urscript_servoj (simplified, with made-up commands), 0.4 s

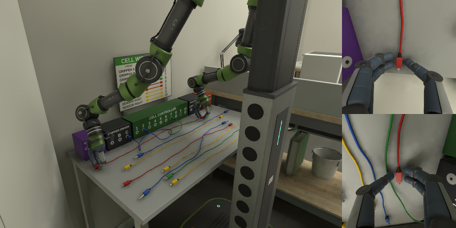R joints -1 2 69 -2 -107 2, 385 -224 819, 7 -5 -100, 100 2 7, 20, tips 0 -19 146, 12 19 146, -12 18 146. L joints 39 23 39 -25 -89 -34, 387 532 818, 7 5 -100, -100 5 -6, 23, tips 0 20 145, 12 -20 147, -12 -19 146. Torso joints 826. Base. Camera -441 893 1397, 65 -65 -38, -71 -70 -2
right: servoj([-0.0253, 0.0280, 1.2067, -0.0352, -1.8645, 0.0270])
right: rq_move(214)
right: set_thumb([0.000, -0.019, 0.146])
right: set_index([0.012, 0.019, 0.146])
right: set_middle([-0.012, 0.018, 0.146])
left: servoj([0.6867, 0.4047, 0.6796, -0.4404, -1.5587, -0.5977])
left: rq_move(209)
left: set_thumb([0.000, 0.020, 0.145])
left: set_index([0.012, -0.020, 0.147])
left: set_middle([-0.012, -0.019, 0.146])
set_torso([0.826])
set_base([0.000, 0.000, 0.0000])

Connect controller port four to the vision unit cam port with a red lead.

right: servoj([-0.0240, 0.0412, 1.1773, -0.0256, -1.8510, 0.0435])
right: rq_move(236)
right: set_thumb([0.000, -0.013, 0.145])
right: set_index([0.012, 0.013, 0.146])
right: set_middle([-0.012, 0.012, 0.146])
left: servoj([0.6849, 0.4261, 0.6215, -0.4401, -1.5183, -0.5875])
left: rq_move(229)
left: set_thumb([0.000, 0.015, 0.145])
left: set_index([0.012, -0.013, 0.147])
left: set_middle([-0.012, -0.014, 0.146])
set_base([0.000, 0.000, 0.0001])
